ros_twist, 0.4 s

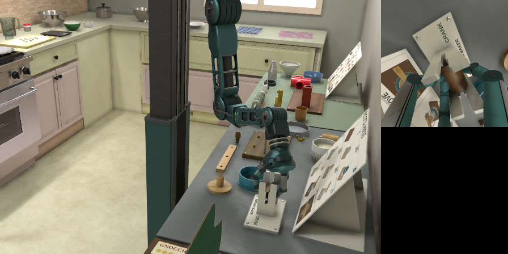R 350 -283 936, -1 0 -100, -52 85 0, 25, tips 0 -9 149, 38 22 151, -8 4 148. Base. Camera 435 -1467 1658, -28 87 -40, 95 31 2

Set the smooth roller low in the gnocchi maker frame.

twist: {linear: {x: 0.000, y: 0.000, z: -0.026}, angular: {x: 0.00, y: 0.00, z: 0.00}}
gripper: {position: 0.010}
thumb: {thumb_x: 0.000, thumb_y: 0.000, thumb_z: 0.000}
index: {index_x: 0.000, index_y: 0.000, index_z: 0.000}
middle: {middle_x: 0.000, middle_y: 0.000, middle_z: 0.000}
cmd_vel: {linear: {x: 0.000, y: 0.000}, angular: {z: 0.000}}
